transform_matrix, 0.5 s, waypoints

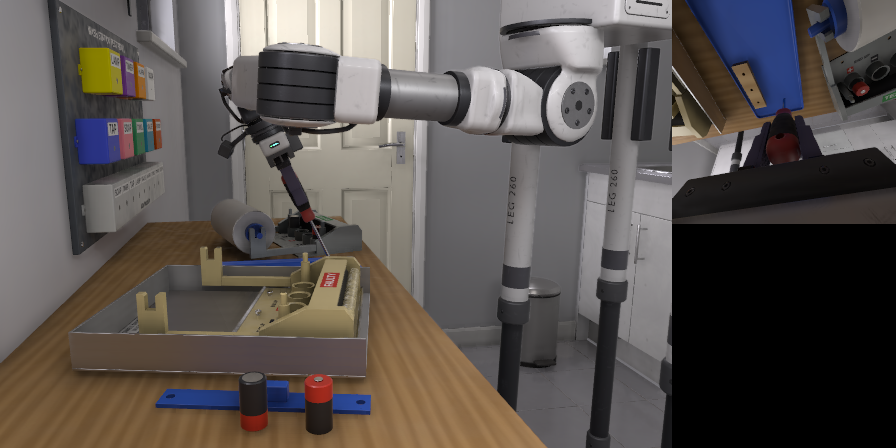R 459 -361 140, -39 14 -91, -33 -94 0, 31. Base. Camera 861 565 278, -45 -87 -19, -89 46 -1
matrix: 0.860 -0.329 -0.390 0.459 -0.298 -0.944 0.139 -0.361 -0.414 -0.003 -0.910 0.140; gripper: 0.031
base: 0.000 0.000 0.000

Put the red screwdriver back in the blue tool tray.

matrix: 0.924 -0.329 -0.196 0.516 -0.322 -0.944 0.069 -0.382 -0.208 -0.001 -0.978 0.086; gripper: 0.028
